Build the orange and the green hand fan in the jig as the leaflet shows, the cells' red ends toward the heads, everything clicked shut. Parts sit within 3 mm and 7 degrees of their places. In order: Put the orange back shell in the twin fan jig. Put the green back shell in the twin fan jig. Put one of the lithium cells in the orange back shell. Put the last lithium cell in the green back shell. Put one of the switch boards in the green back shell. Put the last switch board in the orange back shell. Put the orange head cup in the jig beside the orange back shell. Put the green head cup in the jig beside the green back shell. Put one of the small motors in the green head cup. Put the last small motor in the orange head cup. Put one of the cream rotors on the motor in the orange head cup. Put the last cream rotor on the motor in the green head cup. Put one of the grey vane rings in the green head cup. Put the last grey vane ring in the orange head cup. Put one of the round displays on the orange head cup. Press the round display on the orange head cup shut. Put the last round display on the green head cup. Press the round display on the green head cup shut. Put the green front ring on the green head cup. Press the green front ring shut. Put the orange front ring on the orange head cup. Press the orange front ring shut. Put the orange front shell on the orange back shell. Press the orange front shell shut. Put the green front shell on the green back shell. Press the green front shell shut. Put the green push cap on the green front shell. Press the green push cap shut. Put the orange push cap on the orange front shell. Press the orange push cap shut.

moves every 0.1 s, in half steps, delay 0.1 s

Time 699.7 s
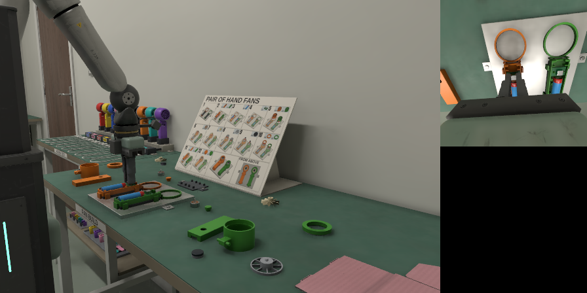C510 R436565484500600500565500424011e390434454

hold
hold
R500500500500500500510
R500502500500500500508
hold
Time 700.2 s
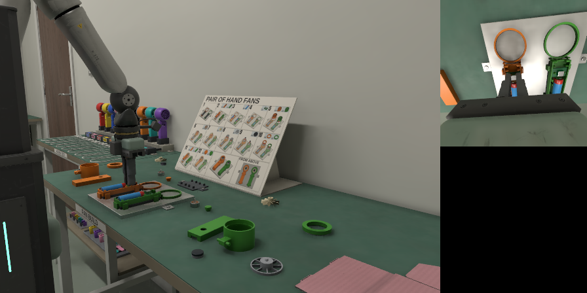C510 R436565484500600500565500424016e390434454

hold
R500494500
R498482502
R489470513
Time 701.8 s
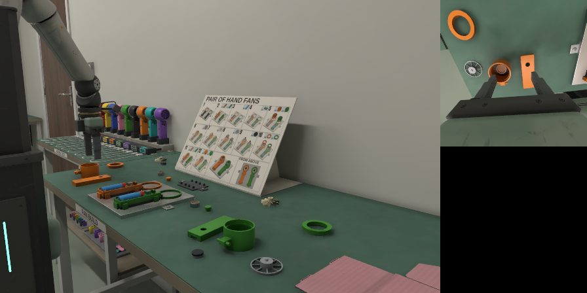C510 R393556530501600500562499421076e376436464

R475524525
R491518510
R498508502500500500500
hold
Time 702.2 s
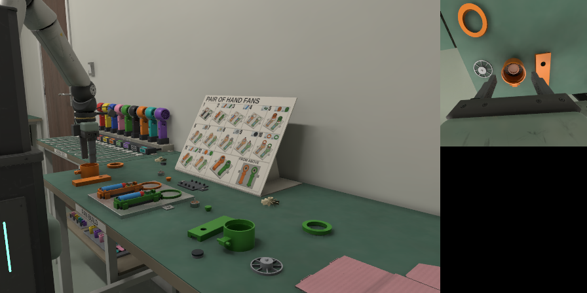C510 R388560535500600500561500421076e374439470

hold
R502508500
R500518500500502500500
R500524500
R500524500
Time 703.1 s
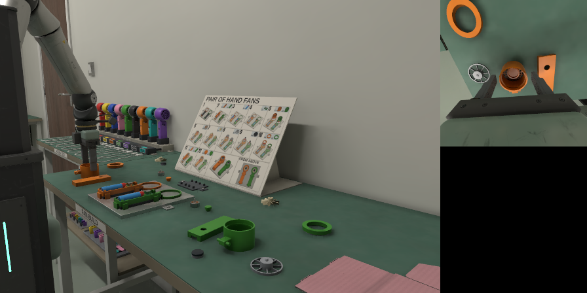C510 R389567535500600500560500420076e375441475

hold
hold
R500500500500500500460
R500500500500500500460
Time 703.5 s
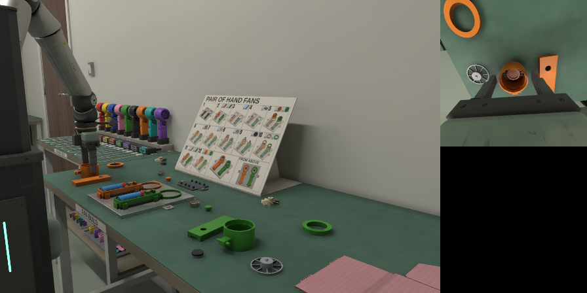C510 R389568535500600500561500420076e375442476

R500500500500500500460
R500500500500500500490
R500500500500500500490
R500500500500500500490
R500500500500500500490
hold
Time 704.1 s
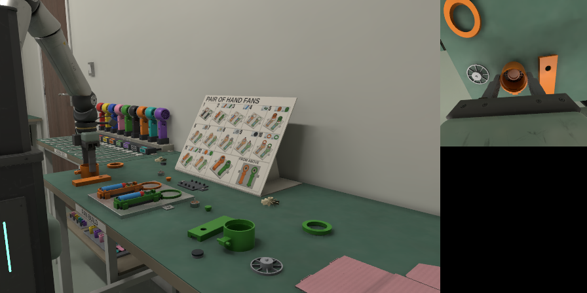C510 R389568535500600500561500420056e375442476

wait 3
R500488500
R504474498
R517462489
R535456476
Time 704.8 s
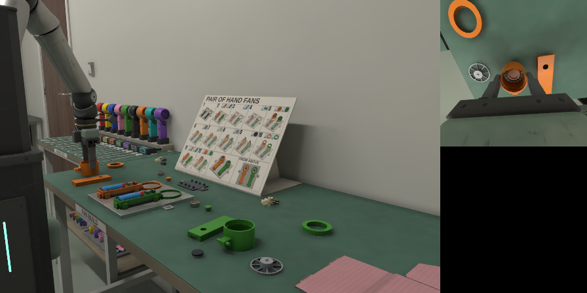C510 R389564534500600500561500420056e375441474

R560460459500498500500
R581470444500496500500
R593478437
R595482435498498500500
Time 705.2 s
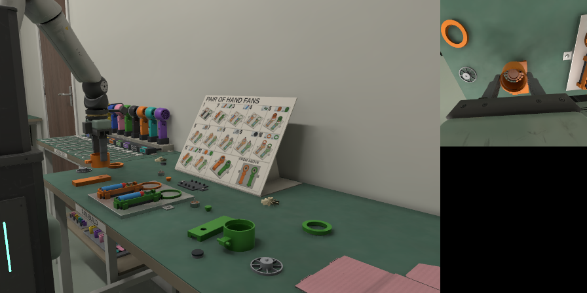C510 R404556524500600501562501422056e378436464

R597484435498496500500
R595488435
R595490435500498498500
R595492437500496498500
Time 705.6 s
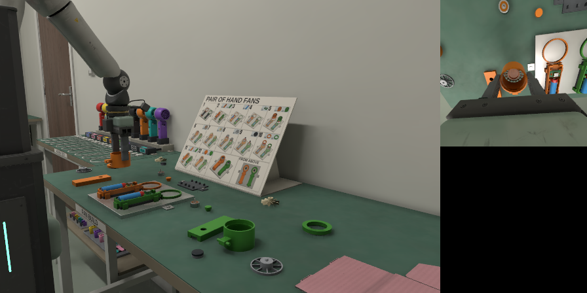C510 R425553510499600500564500423056e384434457

R591498439
R585508444500498500500
R564520457
R541528472
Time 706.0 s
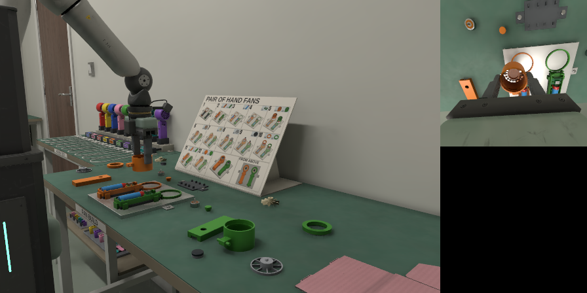C510 R444553497500600501565501424056e390434455

R519528487
R506522496
R500512500
R500506500
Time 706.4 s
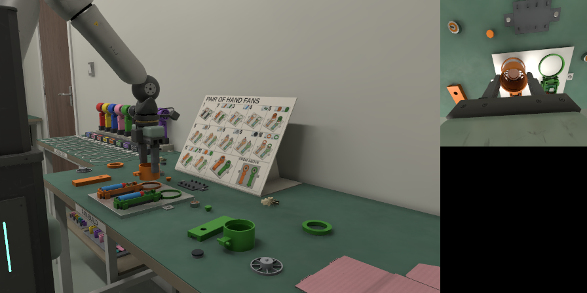C510 R448559494500600500565500424056e394436458

hold
hold
hold
R500506500
R498512500
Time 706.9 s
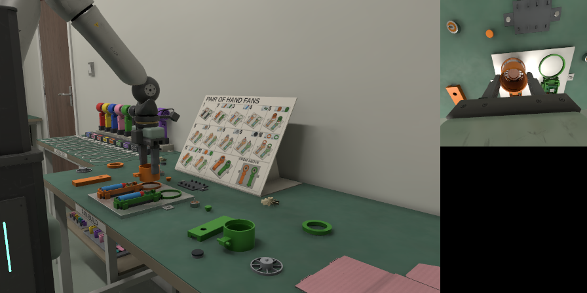C510 R448559494500600500565500424056e394437459

R498518500
R500518500
R502516500
R500512500
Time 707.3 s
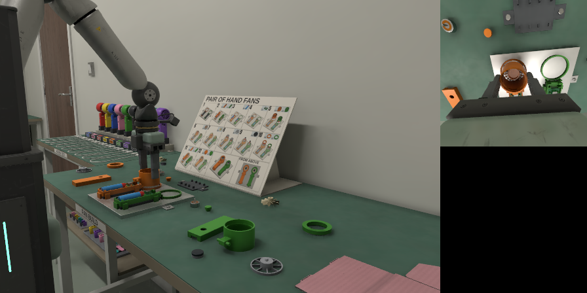C510 R448563494500600500565500424056e396438461

R500510500
R500508500
hold
R500502500
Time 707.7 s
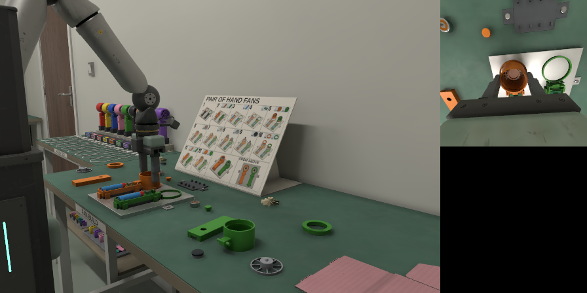C510 R448565494500600500565500424056e397439462

hold
hold
R500502500500498500515
hold
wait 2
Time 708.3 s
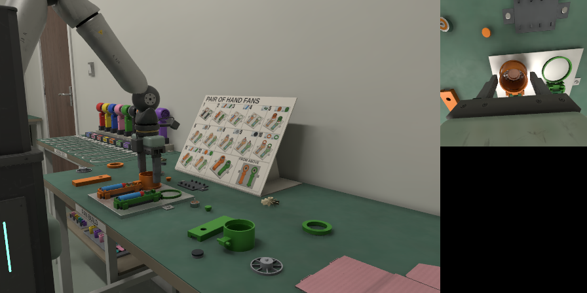C510 R448565494500600500566500425071e397439462

R500492500
R500478500
R504460492
R513442481
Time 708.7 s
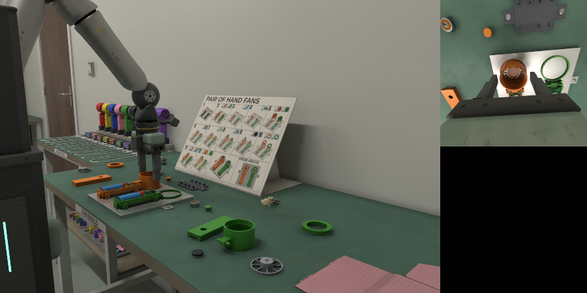C510 R448562494500600500566500425071e396438461

R530440456
R552454427
R566470409500500500506
R569480400498498500500
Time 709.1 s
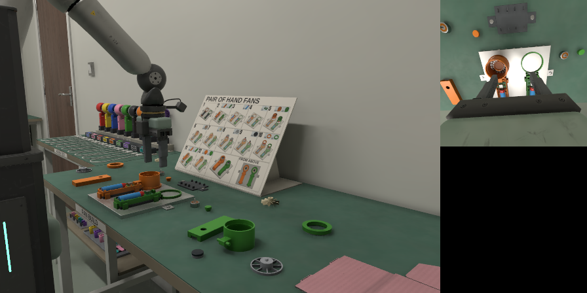C510 R456551482500600501566500425071e393434452

R571488398
R571494398e537506482
R571496398500498500500
R571498396
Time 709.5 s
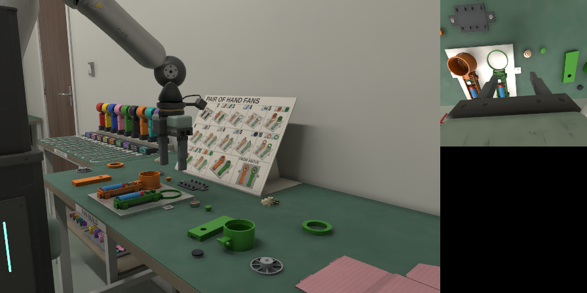C510 R471548459500600500567500426071e399435447

R571500398
R571502398
R571504398500498498500
R571508400
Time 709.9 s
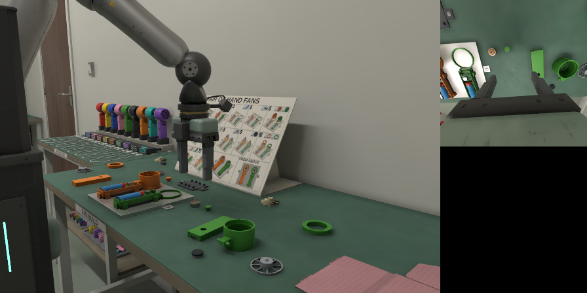C510 R487548437500600500568501426077e411439445

R571512398
R569518400498498500500
R562526411
R549534430
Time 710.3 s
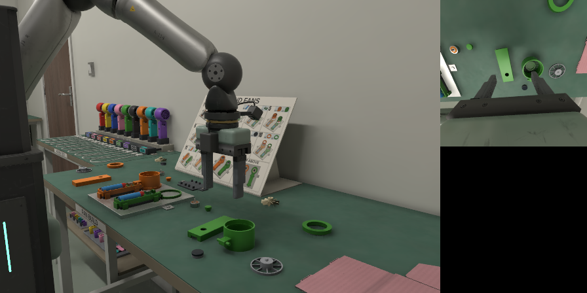C510 R502552414499600500569500427077e426446440

R534538452
R517534475
R508522492
R502510500
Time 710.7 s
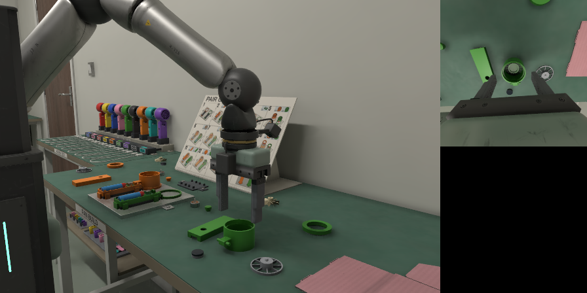C510 R508559405500600500569500427077e436454435

hold
hold
hold
R498508500500496500500
R498516500500494500500
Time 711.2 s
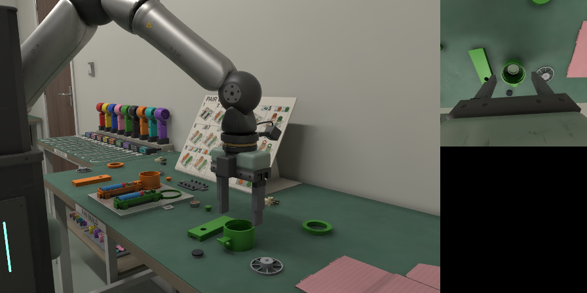C510 R508560405500600500569500427077e437454435

R500522500500496500500
R500524502
R500524500500498500500
R500520500
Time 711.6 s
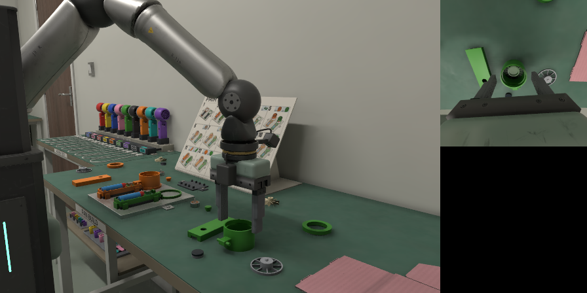C510 R508564406500600500571500429077e439456435

R500514500
R500508500
hold
hold
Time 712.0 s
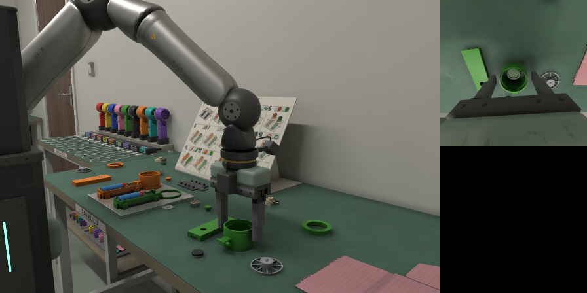C510 R508567406500600500571500430077e440457435

R500500500500500500460
R500500500500500500460
R500500500500500500460
R500500500500500500490
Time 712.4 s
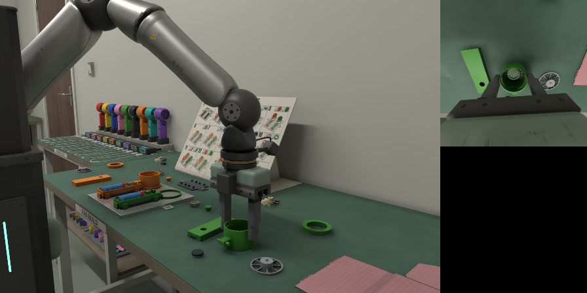C510 R508568406500600500571500430057e440457435

R500500500500500500490
R500500500500500500490
R500500500500500500490
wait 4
R500486500
R496470504
R485456523
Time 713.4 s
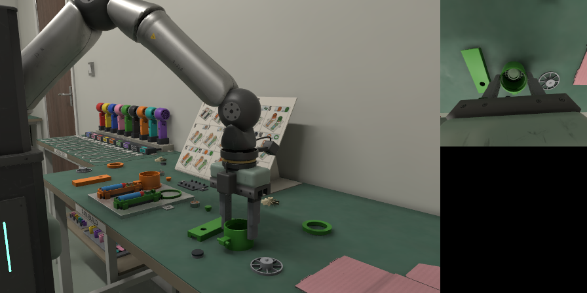C510 R508567406500600500571500430056e440457435

R470454546500502500500
R452460574
R439470595500502500500
R433476603500504500500
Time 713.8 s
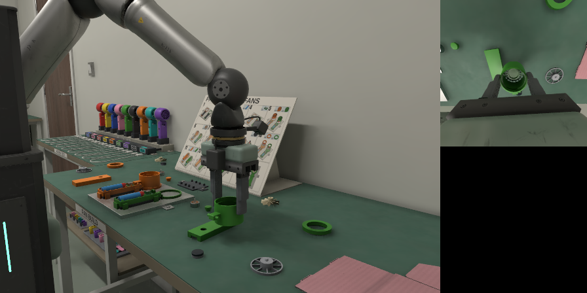C510 R502557415500600500571500429056e430449439

R433482605
R433486605500502502500
R431488606500504502500
R431490606
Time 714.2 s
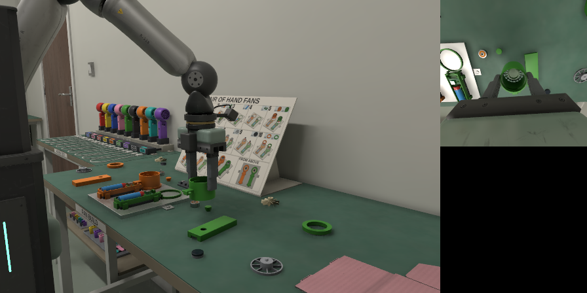C510 R487553439501600499569499428056e415441447

R431492606502502502500
R433500603502504502500
R439508597
R452520576500502500500
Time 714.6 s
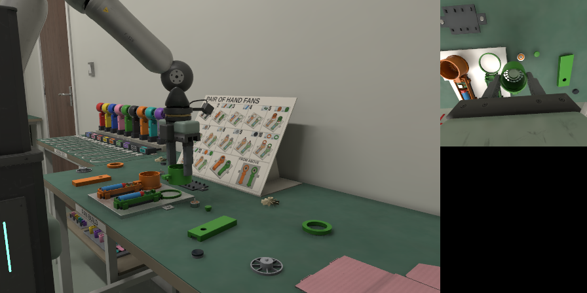C510 R472552462500600500567500426056e403437451

R467530552
R483530527
R494524508
R500516500
